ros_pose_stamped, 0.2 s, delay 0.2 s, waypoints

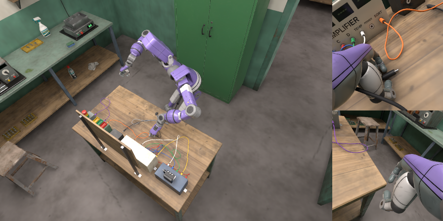R 422 -351 945, 10 22 -97, 91 -42 0, 11, tips 17 28 106, 17 65 108, 7 44 74, -10 40 66. L 433 332 815, 4 -12 -99, -95 -31 0, 12, tips 17 -28 106, 17 -66 108, 7 -43 74, -10 -40 66. Base. Camera 636 1244 2427, -21 -55 -81, -89 46 -8
right_pose: {position: {x: 0.4220, y: -0.3512, z: 0.9446}, orientation: {x: -0.837, y: -0.534, z: -0.100, w: 0.065}}
right_gripper: {position: 0.0111}
right_thumb: {thumb_x: 0.0170, thumb_y: 0.0285, thumb_z: 0.1063}
right_index: {index_x: 0.0174, index_y: 0.0655, index_z: 0.1076}
right_middle: {middle_x: 0.0066, middle_y: 0.0437, middle_z: 0.0736}
right_ring: {ring_x: -0.0100, ring_y: 0.0400, ring_z: 0.0657}
left_pose: {position: {x: 0.4326, y: 0.3317, z: 0.8153}, orientation: {x: 0.809, y: -0.585, z: 0.051, w: 0.035}}
left_gripper: {position: 0.0115}
left_thumb: {thumb_x: 0.0171, thumb_y: -0.0280, thumb_z: 0.1061}
left_index: {index_x: 0.0174, index_y: -0.0658, index_z: 0.1076}
left_middle: {middle_x: 0.0066, middle_y: -0.0434, middle_z: 0.0739}
left_ring: {ring_x: -0.0098, ring_y: -0.0403, ring_z: 0.0659}
base: {forward: 0.0000, left: 0.0000, turn_left: 0.000}

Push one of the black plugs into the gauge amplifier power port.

right_pose: {position: {x: 0.4222, y: -0.3511, z: 0.9446}, orientation: {x: -0.839, y: -0.532, z: -0.100, w: 0.065}}
right_gripper: {position: 0.0110}
right_thumb: {thumb_x: 0.0170, thumb_y: 0.0286, thumb_z: 0.1062}
right_index: {index_x: 0.0173, index_y: 0.0657, index_z: 0.1075}
right_middle: {middle_x: 0.0066, middle_y: 0.0438, middle_z: 0.0738}
right_ring: {ring_x: -0.0102, ring_y: 0.0401, ring_z: 0.0654}
left_pose: {position: {x: 0.4325, y: 0.3317, z: 0.8143}, orientation: {x: 0.810, y: -0.583, z: 0.051, w: 0.035}}
left_gripper: {position: 0.0026}
left_thumb: {thumb_x: 0.0181, thumb_y: -0.0330, thumb_z: 0.1061}
left_index: {index_x: 0.0181, index_y: -0.0574, index_z: 0.1076}
left_middle: {middle_x: 0.0066, middle_y: -0.0442, middle_z: 0.0734}
left_ring: {ring_x: -0.0098, ring_y: -0.0402, ring_z: 0.0660}
base: {forward: -0.0002, left: 0.0004, turn_left: 0.000}
